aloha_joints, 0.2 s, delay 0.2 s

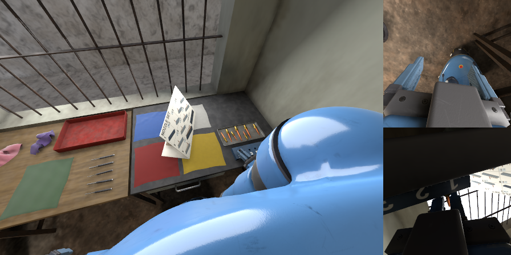R joints 91 -8 83 79 -98 74, 291 -465 892, 98 16 -15, -16 99 1, 16. L joints 73 0 108 0 -108 -28, 180 550 883, 0 0 -100, 71 -71 0, 94. Torso joints 745. Base. Head -25 54. Camera 97 -31 1661, 53 -24 -81, -41 -91 0
[1.280, -0.005, 1.881, -0.003, -1.879, -0.496, 1.00, 1.595, -0.134, 1.443, 1.375, -1.710, 1.288, 0.17, 0.745, 0.000, 0.000, 0.000, -0.428, 0.947]

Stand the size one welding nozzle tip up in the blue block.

[1.280, -0.005, 1.881, -0.003, -1.879, -0.496, 1.00, 1.595, -0.135, 1.442, 1.374, -1.708, 1.285, 0.33, 0.745, 0.000, 0.000, 0.000, -0.428, 0.947]
